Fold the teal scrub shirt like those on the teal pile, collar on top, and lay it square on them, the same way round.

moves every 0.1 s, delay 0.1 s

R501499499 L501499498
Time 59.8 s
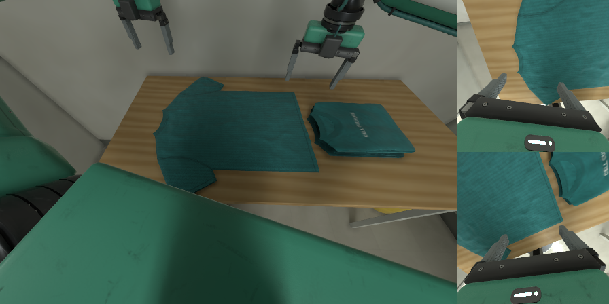C557 R557566353500600500595500468110e625523288 L442559386500600500595500469110e376519323 E518557

B500496503
B502486511
B503472522
B505459532
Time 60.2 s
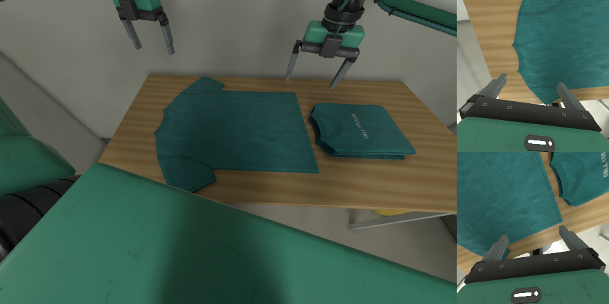C557 R558566353501600500595499468110e626523287 L443559386501600500595499469110e376519324 E518557

R504500497 L504497498 B507448539
B508441545
B509437549
B509438549
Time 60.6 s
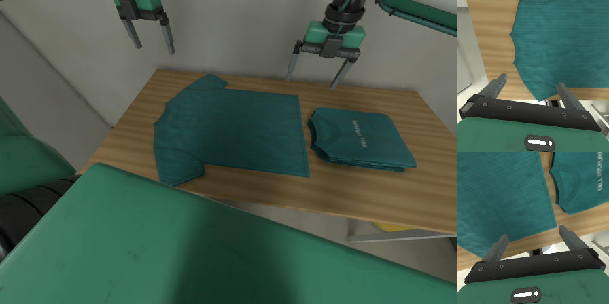C557 R558566353500600500595500468110e623523286 L443559386500600500595500469110e375519326 E518557

B508442545
B507449540
B506459532
B504471522
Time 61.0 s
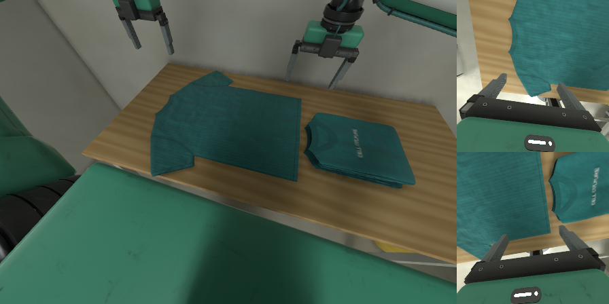C557 R557566353500600500595500468110e623523287 L442559386500600500595500469110e374519325 E518557

B501485511
hold
hold
hold
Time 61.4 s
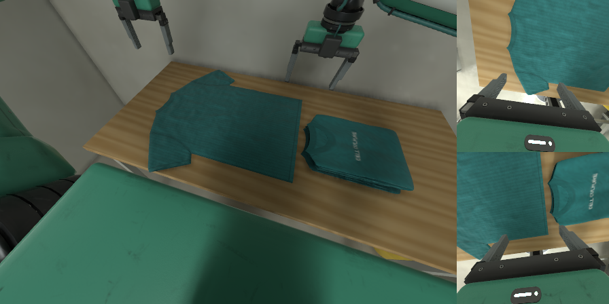C557 R557566353500600500595500468110e625523288 L442559386500600500595500469110e375519323 E518557

hold
hold
hold
hold
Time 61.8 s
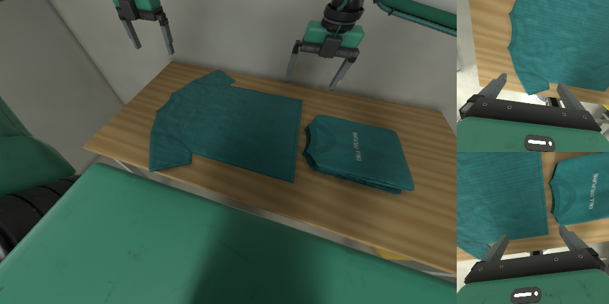C557 R557566353500600500595500468110e625523288 L442559386500600500595500469110e375519323 E518557

hold
R500504493500500500496 L500504492500500500496
R500509487500500500492 L499509485500500500492
R500512483 L498513480
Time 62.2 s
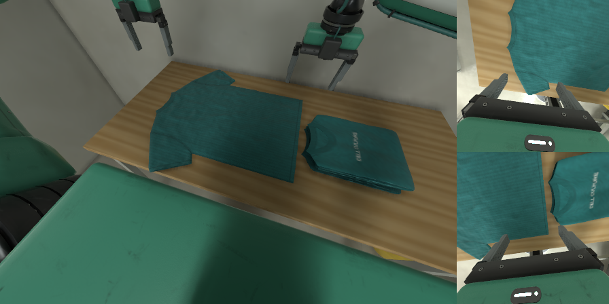C557 R557567351501600500595500468102e626523288 L442561384500600500595500469102e375519322 E518557

R499512482500500500495 L498514478500500500495
R499515481 L498516477
R499517480500501500494 L498518476500501500494
R499519479 L498520475
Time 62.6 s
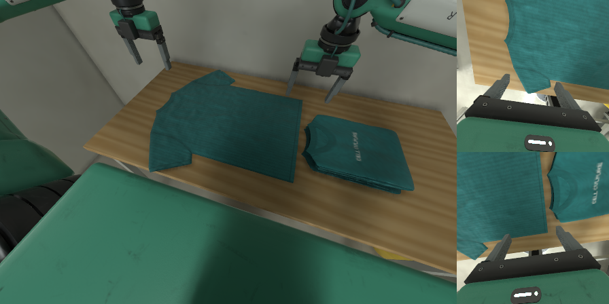C557 R557573344501600500595499468091e629525286 L441567376500600500595500469091e370524319 E518557

R499519478500500501493 L497522474500501500493e488512490
R499520478 L497523473
R499522478500500500494 L497524472500500500494
R499524478e506508496 L497526472
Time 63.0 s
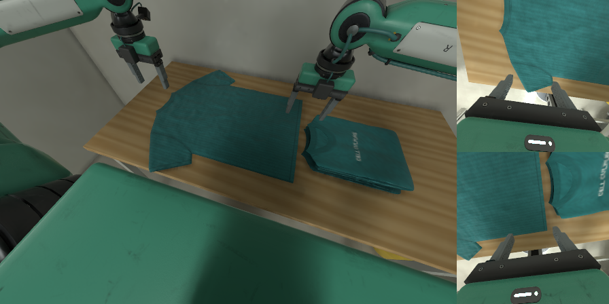C557 R556582336500600500595500467078e633529283 L440577366500600500595500467078e364530315 E518557

R498525479500500500493 L497527472500500500492
R498525480 L497528472
R499526480500501500492 L497528472500501500493
R499527481 L497529473
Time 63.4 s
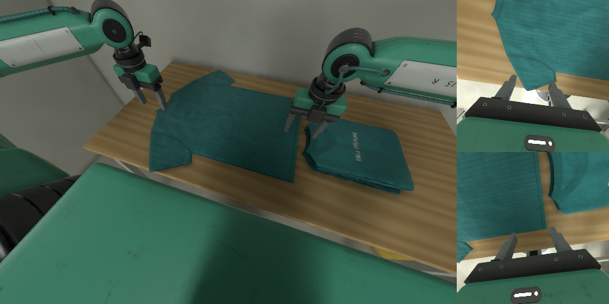C557 R555593328500600501595500467063e636533281 L438589355500600501595500467063e358539309 E518557

R499527482500500500495 L497529473499501500495
R499527483 L497530474
R499527484499500501497e503511499 L497530475500500500497
R499527486e502511500 L497529477
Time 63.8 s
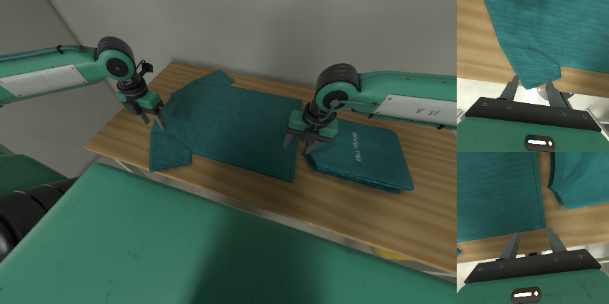C557 R554605321500600500594500467055e638539280 L437602344500600500594500466055e354547304 E518557

R499527487500500500497 L497529478500500500497
R499526488 L497528479
R500526489500500500497 L498528480500500500497
R500525490 L498526482
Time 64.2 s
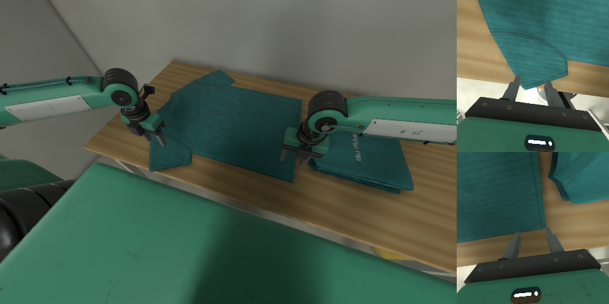C557 R554615316500600500594500467052e639544281 L435613336500600500594500466052e351554298 E518557

R499524491 L498525484
R499521493 L498523485
R500520493500500500496 L498522486500500500496
R500518494 L499519488
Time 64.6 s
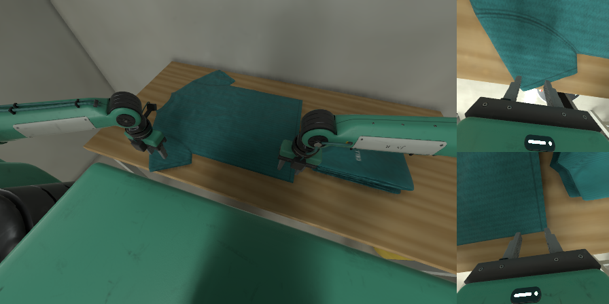C557 R553626313500600500594500467045e639550281 L434626329500600500594500466045e349557295 E518557

R500516495 L499516490
R500510497 L499510493
hold
hold
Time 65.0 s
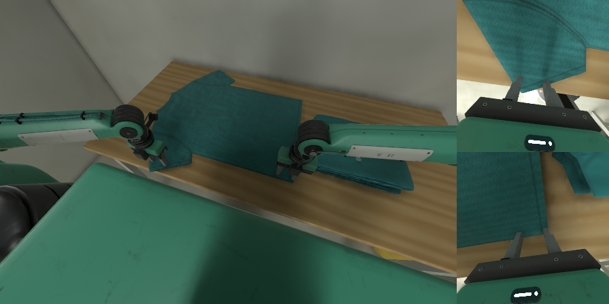C557 R553632312500600500594500467045e639554282 L434632326500600500594500466045e349558293 E518557

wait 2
R501499499
R501498498 L501498499
hold
L501498499
hold
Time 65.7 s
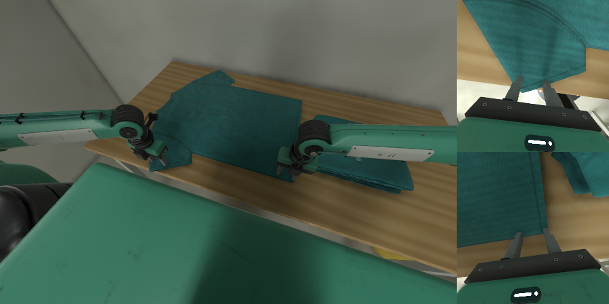C557 R553632311500600500594500467045e639554282 L434632326500600500594500466045e349558293 E518557

hold
R501503498 L499502498
R500506498501500500500 L499505498
R500507497 L498506498
R499506497 L498505499
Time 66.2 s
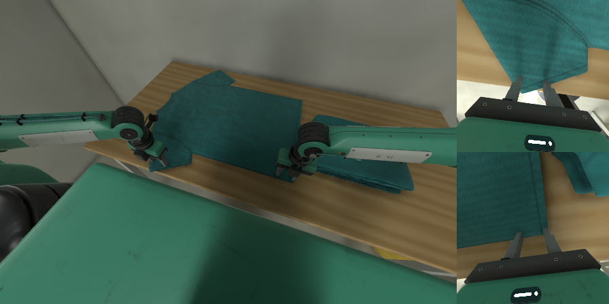C557 R553633311500600500594500467045e639555282 L433633326500600500594500466045e349558293 E518557

R500503498500501500500 L499503499
hold
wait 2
R500500499 L500500499
R500501499 L500501499
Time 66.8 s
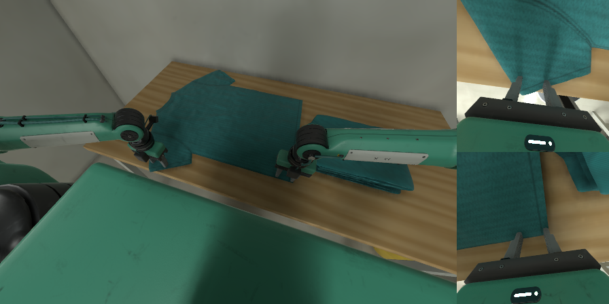C557 R553635311500600500594500466045e639556282 L433635326500600500594500467045e349559293 E518557

R500502499 L500501499
R501503499 L501501499
R501503499 L501502499
R501502499
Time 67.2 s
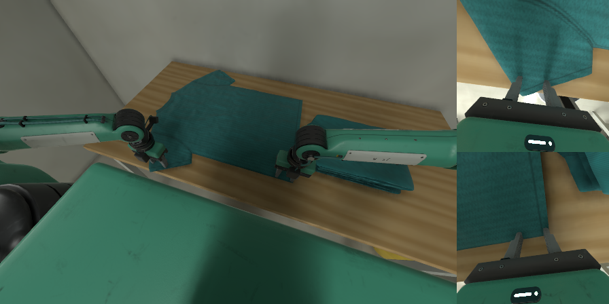C557 R553635311500600500594500466045e639557282 L433635326500600500594500466045e349558293 E518557

R501502499 L500501499
L500502499
R501502499
hold
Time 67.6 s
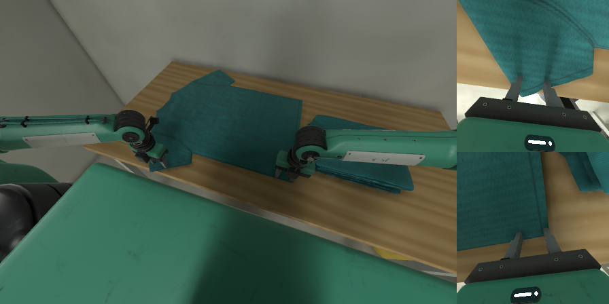C557 R553636311500600500594500466045e639557282 L433636326500600500594500466045e349558294 E518557

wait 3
R500502499500500500495 L501501499500500500495
L501502498
R499502500500500500490 L502501498500500500495
L502501498
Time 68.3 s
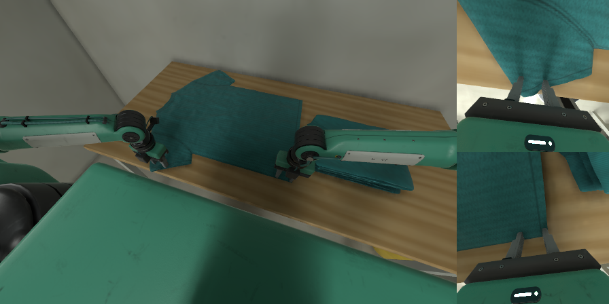C557 R553636311500600501594500466040e639557283 L433636326500600500594500466040e349558294 E518557

R498502500500500500496 L502501498500500500495
L502501498
R498502499500499501495 L502502498500500500495
hold
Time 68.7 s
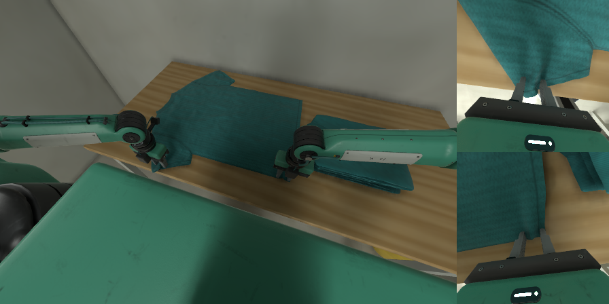C557 R552636311501600501594499466030e638557283 L434636326500600500594500466030e349558295 E518557

R498502499500500500495 L502501498500500500495
hold
R498502500500500500495 L502502498500500500495
R498501500
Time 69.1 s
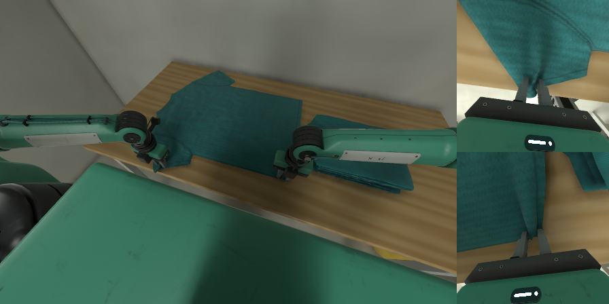C557 R552636311501600501594499466021e637557284 L434636326500600500594500466020e350558295 E518557

R498502500500500501494 L502501498500500500495
L502501498
R499502499500500501497 L502502498499500500497
R498502499 L502502498
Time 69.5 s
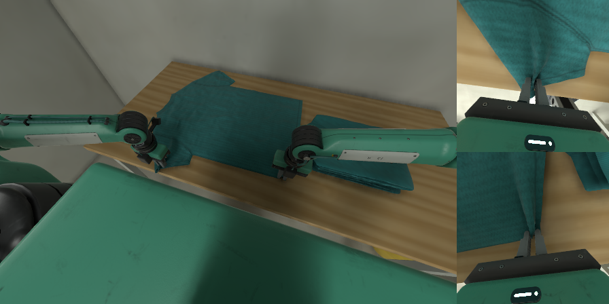C557 R551636312500600501594500466010e637557284 L435636325500600501594500466011e350557296 E518557

R498502500500500500495 L502501498500500500495
L502501498
R499501500 L502502499
hold
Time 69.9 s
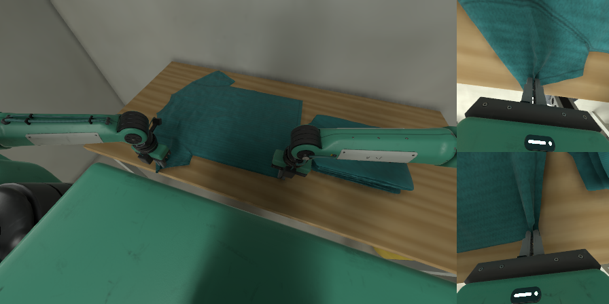C557 R550636312501600501594500466003e637557285 L435636325500600500594500466004e350557297 E518557

R499502499
hold
L500501499
R500502499
hold
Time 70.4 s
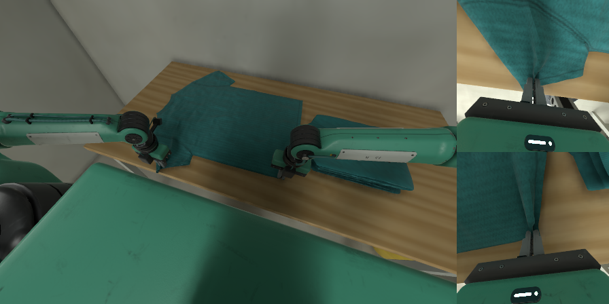C557 R550636312501600501594500466003e636558285 L436636325500600500594500466004e350557298 E518557

hold
R500500499499499501500 L501496499
R500497499 L501490499
R500494499499500501500 L501485500499500501500
R500491499499500501500 L501482501
